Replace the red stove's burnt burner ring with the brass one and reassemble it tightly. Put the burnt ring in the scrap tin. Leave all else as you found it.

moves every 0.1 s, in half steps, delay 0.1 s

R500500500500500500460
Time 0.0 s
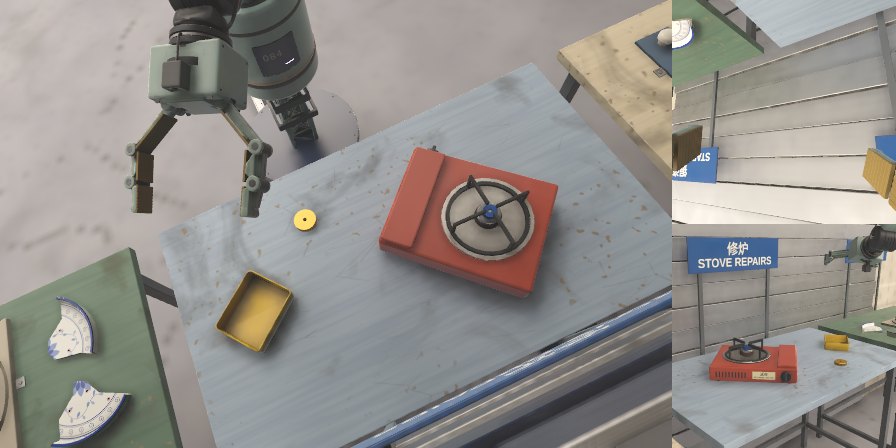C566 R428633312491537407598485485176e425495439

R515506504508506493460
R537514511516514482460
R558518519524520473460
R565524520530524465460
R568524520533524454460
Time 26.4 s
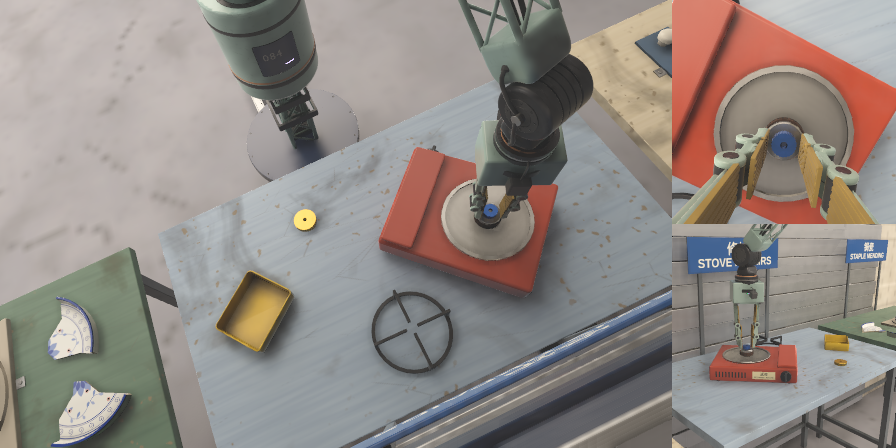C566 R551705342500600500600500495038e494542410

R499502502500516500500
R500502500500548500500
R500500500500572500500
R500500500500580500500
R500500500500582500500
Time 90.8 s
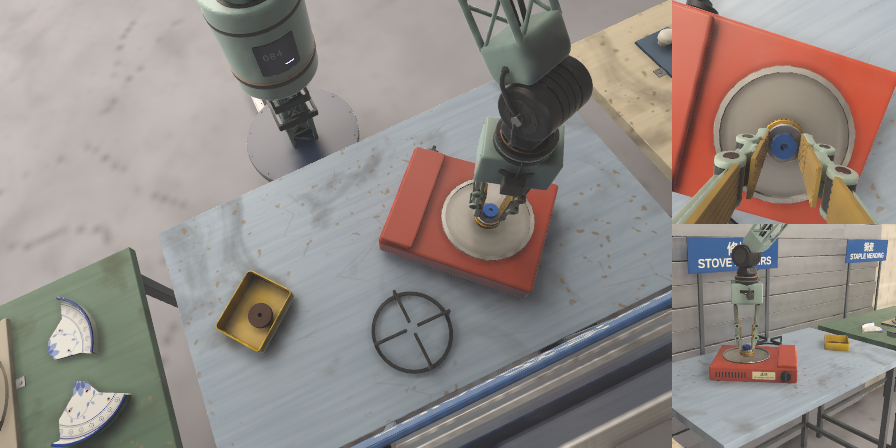C566 R551705342500600500600500493038e494542410

R500500500500462500500
hold
hold
R500500500500502500479
hold
hold
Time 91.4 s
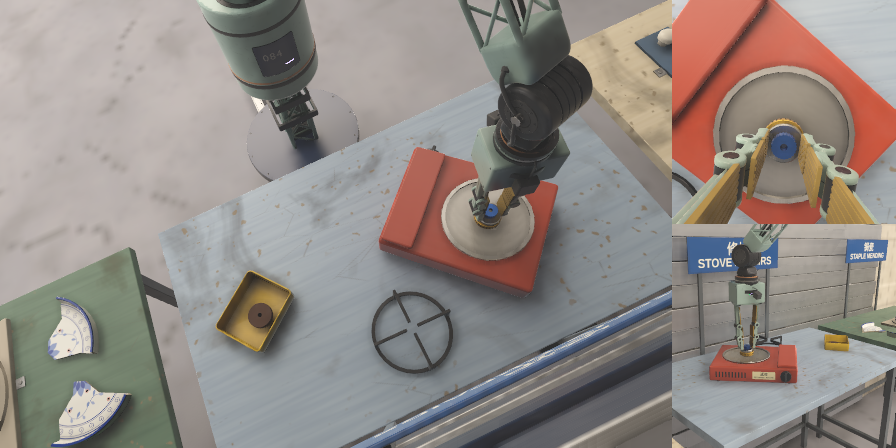C566 R551705342500600500598500518038e494542410

hold
hold
hold
R500500500501512498500
R500500500500544500500
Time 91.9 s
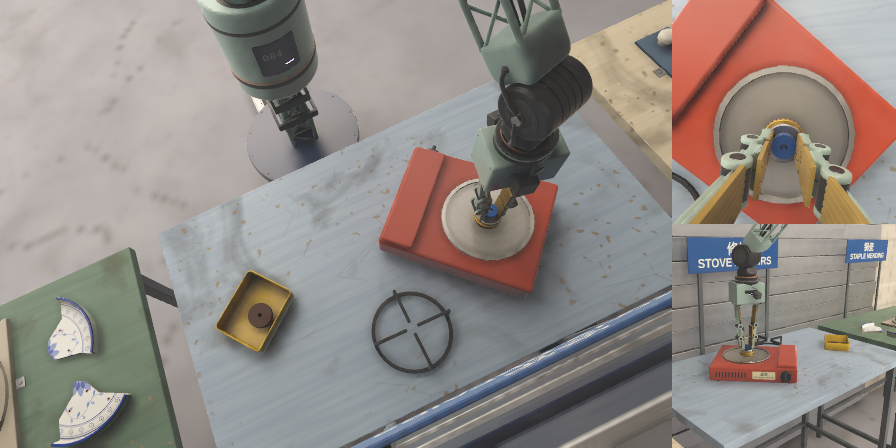C566 R551705342500600500599500517029e494542410

R500500500500572500500
R500500500500582500500
R500500500500582500500
R500500500500582500500
R500500500500582500500
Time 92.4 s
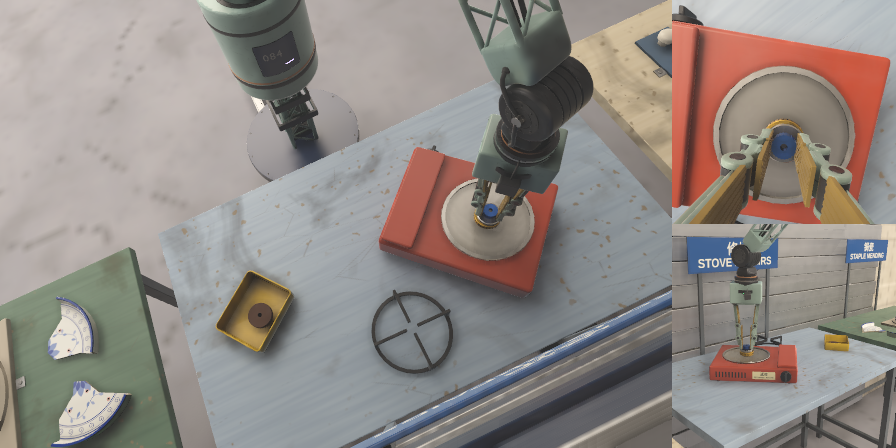C566 R551705342500600500587500451029e495542410

R500500500500582500500
R499500502500582500500
R499500502500582500500
R499500502500582500500
R499500502500582500500
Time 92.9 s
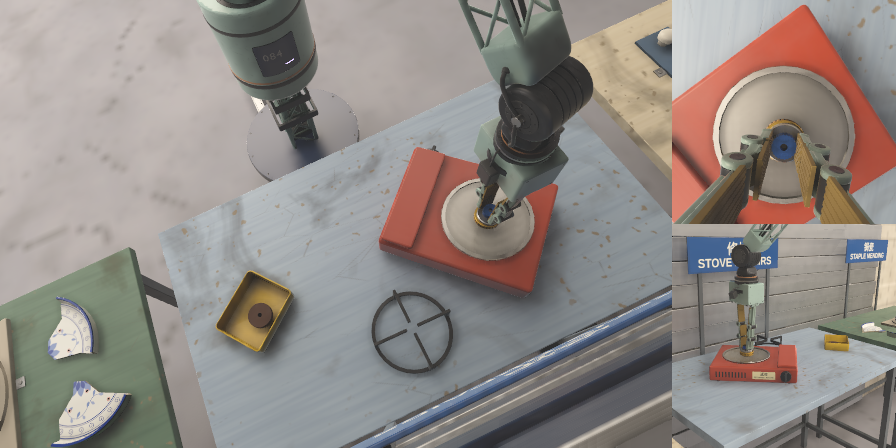C566 R551706342500600500528500404029e495542409

R499500502500582500500
R499500502500582500500
R499500502500582500500
R499500502500584500500
R499500502500582500500
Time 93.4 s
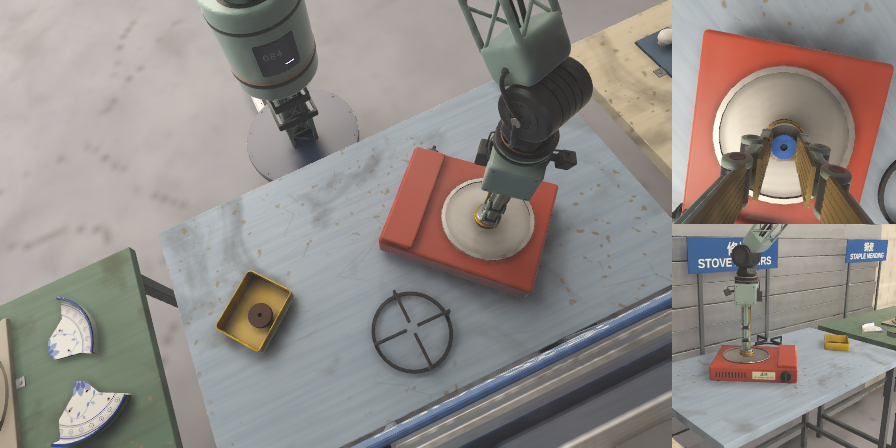C566 R551706342500600500452500412029e494542409

R499500502500582500500
R500500503500582500500
R500500503502582501500
R500500503502582501500
R500500503500582500500
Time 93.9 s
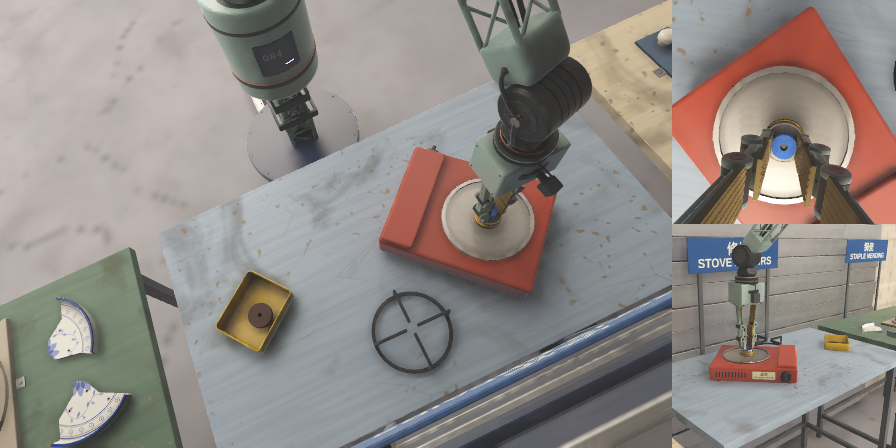C566 R551706342500600500404500471029e494543409

R500500503500582500500
R500500503500582500500
R500500503503582500500
R500500503501582498500
R500500503501582498500
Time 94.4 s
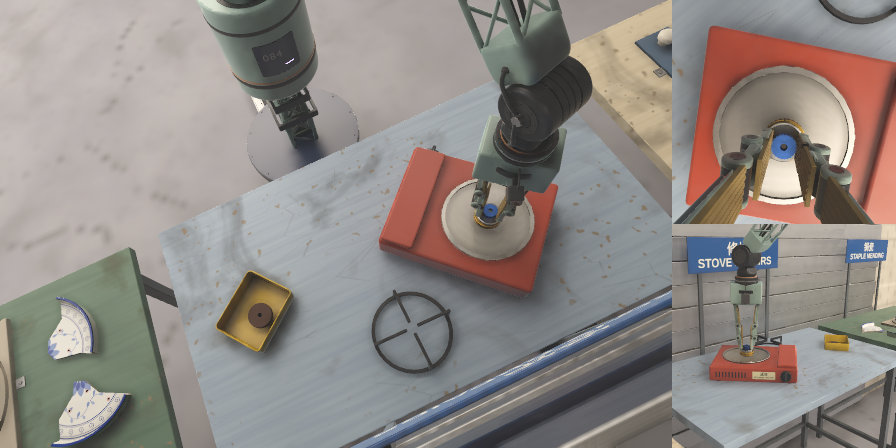C566 R551706342500600500411500547029e494542409

R500500503500582500500
R500500503500582500500
R502500504500582500500
R500500503501582498500
R502500501501582498500
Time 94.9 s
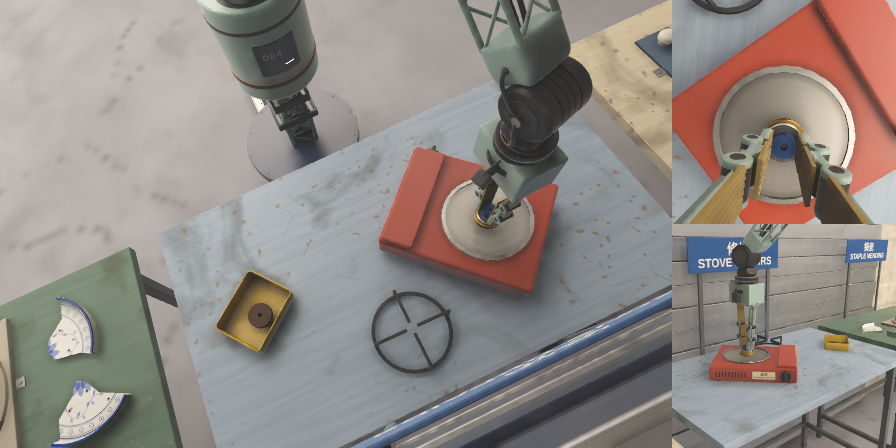C566 R551706342500600500470500595029e494542409

R502500501500584500500
R502500501500582500500
R502500501500556500500
R502500501501524498500
hold
